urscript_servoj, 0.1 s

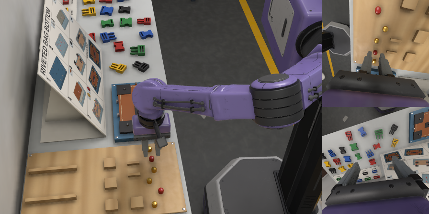R joints 141 12 12 71 7 -86 32, 597 -266 1104, 0 0 -100, 0 100 0, 94. L joints 118 49 42 104 83 72 118, 496 267 898, 0 0 -100, 100 7 0, 23. Torso joints 770. Base. Camera 510 1043 1848, -3 -70 -71, -100 4 1
servoj([2.4591, 0.2079, 0.2090, 1.2417, 0.1274, -1.4950, 0.5662]) # right
rq_move(0) # right
servoj([2.0538, 0.8513, 0.7362, 1.8079, 1.4505, 1.2563, 2.0588]) # left
rq_move(193) # left
set_torso([0.770])
set_base([0.000, 0.000, 0.0000])

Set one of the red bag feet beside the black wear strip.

servoj([2.4581, 0.2077, 0.2091, 1.2402, 0.1279, -1.4958, 0.5662]) # right
servoj([2.0280, 0.8443, 0.7362, 1.7976, 1.4460, 1.2343, 2.0698]) # left
set_base([0.000, 0.000, 0.0003])
